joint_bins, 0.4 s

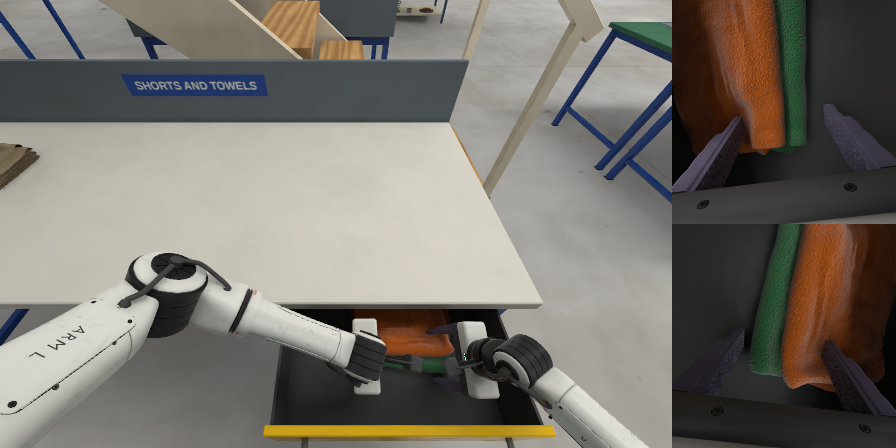R joints -15 37 -22 109 -151 60 -63, 335 -241 652, 28 19 -94, 96 0 28, 93. L joints 57 -1 -119 84 -143 61 20, 342 -77 649, 28 -13 -95, -96 0 -28, 93. Torso joints 390. Base. Head 0 49. Camera 147 0 1356, 65 0 -76, 0 -100 0

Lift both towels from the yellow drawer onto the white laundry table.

125 127 129 128 122 119 128 158 127 127 126 128 120 130 133 157 128 128 128 128 128 128
